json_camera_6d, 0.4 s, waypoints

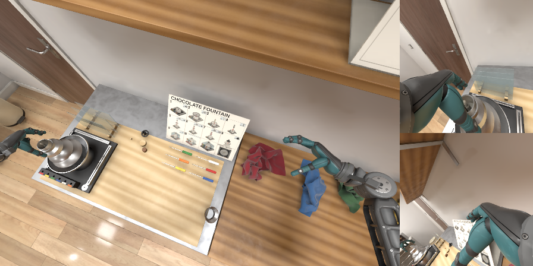R 308 77 573, -94 14 31, -2 -93 36, 96, tips 15 -12 123, 21 106 124, 4 106 125, -13 107 122. L -675 46 724, 19 27 94, 41 85 -33, 95, tips 15 8 124, 24 -101 126, 6 -102 126, -10 -41 66. Base. Head 0 68. Camera 985, 0 -37 -93
{"right": {"position": [0.308, 0.077, 0.573], "rotation": [-0.341, -0.333, -0.879, -0.015, -0.933, 0.360], "gripper": 0.096, "thumb": [0.015, -0.012, 0.123], "index": [0.021, 0.106, 0.124], "middle": [0.004, 0.106, 0.125], "ring": [-0.013, 0.107, 0.122]}, "left": {"position": [-0.675, 0.046, 0.724], "rotation": [0.890, -0.452, -0.050, 0.413, 0.849, -0.330], "gripper": 0.095, "thumb": [0.015, 0.008, 0.124], "index": [0.024, -0.101, 0.126], "middle": [0.006, -0.102, 0.126], "ring": [-0.010, -0.041, 0.066]}, "base": [0.000, 0.000, 0.000], "head": [-0.002, 1.190]}

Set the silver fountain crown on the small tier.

{"right": {"position": [0.309, 0.077, 0.573], "rotation": [-0.349, -0.332, -0.876, -0.018, -0.933, 0.360], "gripper": 0.096, "thumb": [0.015, -0.012, 0.123], "index": [0.021, 0.106, 0.124], "middle": [0.004, 0.106, 0.125], "ring": [-0.013, 0.107, 0.122]}, "left": {"position": [-0.590, 0.057, 0.705], "rotation": [0.931, -0.364, -0.028, 0.332, 0.875, -0.353], "gripper": 0.095, "thumb": [0.015, 0.008, 0.125], "index": [0.024, -0.103, 0.126], "middle": [0.006, -0.102, 0.126], "ring": [-0.010, -0.041, 0.066]}, "base": [0.000, 0.000, 0.000], "head": [-0.005, 1.190]}
